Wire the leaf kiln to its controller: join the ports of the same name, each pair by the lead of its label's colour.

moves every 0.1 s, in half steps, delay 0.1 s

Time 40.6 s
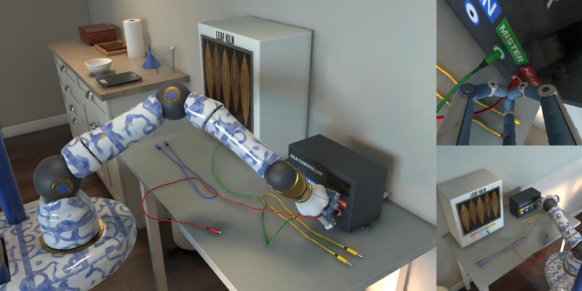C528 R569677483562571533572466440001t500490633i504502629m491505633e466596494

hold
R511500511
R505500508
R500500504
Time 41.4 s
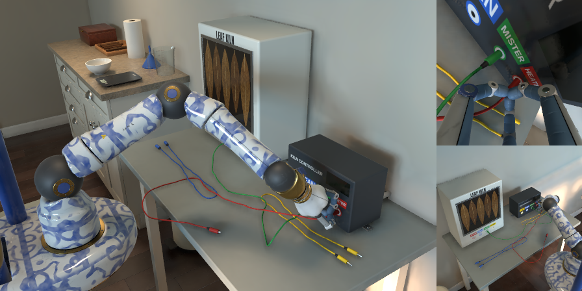C528 R568677483562571534572466440001t500491633i504503630m492506634e466596494

Rt500511492i491494492m514491487
Rt500512491i489493491m516490486
Rt500510492i491494492m514491488
R496498498t500502495i499499497m505496493
R494498497t500493499i509504501m496501498
R493498495t500490500i512506503m492503499
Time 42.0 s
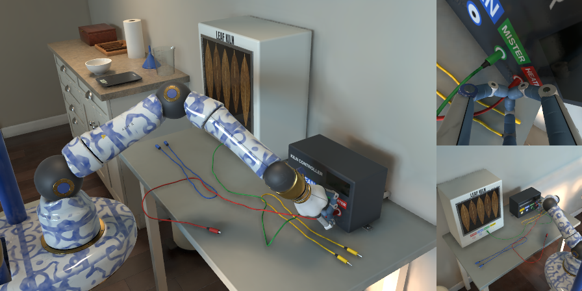C528 R568678483562571533572466440001t500490632i505503630m492506633e466595494

R487490493t500491501m490504500e493492507
R477476488i506504502m494503501
R460460484500506500500t500499500
R437446479498514502500
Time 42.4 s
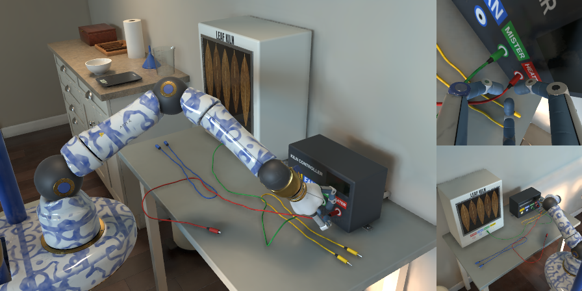C528 R564674481562571533571466439022t500481632i516509633m483509632e464593495

R416450487496522504500
R400466501496530504500e410428540
R389482514497538506500e398436545
R386496523497542508500e394444540
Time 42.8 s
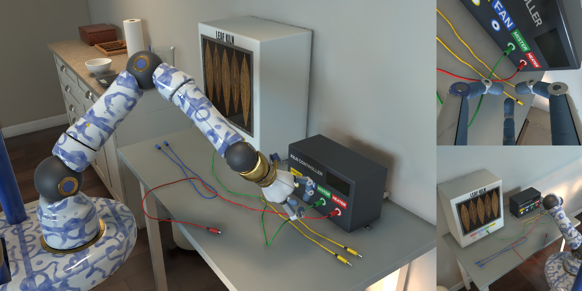C528 R544665479566573520560466427022t500481632i517510633m483509632e449577501

R384502525497544508500
R382504525499546508500
R384506525499546508500
R384508525499546508500
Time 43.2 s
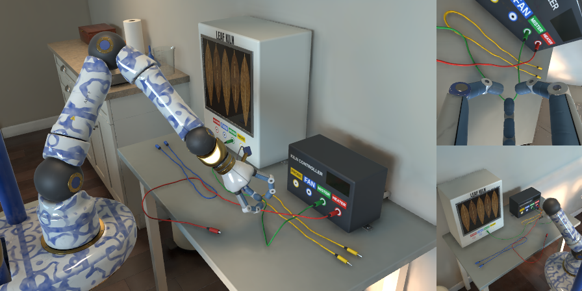C528 R519666484564577498535469411022t500481632i517510633m483509632e425566507

R386506525499546508500
R384506525501544508500
R390508522501538506500e446472468
R398512521501532506500e452486483
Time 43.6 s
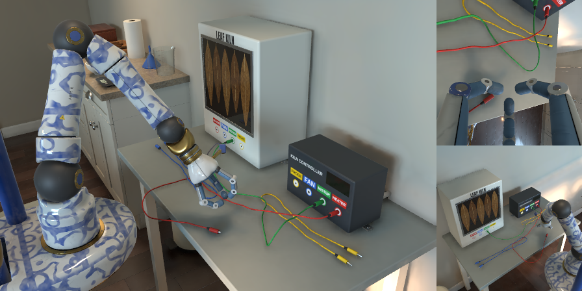C528 R494668488556580480506471404022t500481632i517510633m483509632e408557501

R419524515501526506500
R450540501500520504500
R479544496500512502500
R497538494500506502500
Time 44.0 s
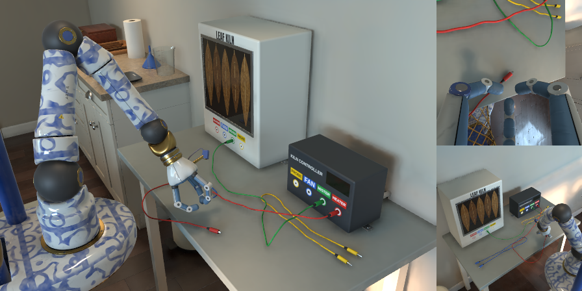C528 R479675490550582471491472405022t500481632i517510633m483509632e400557503

R503522492
R504508496
hold
hold
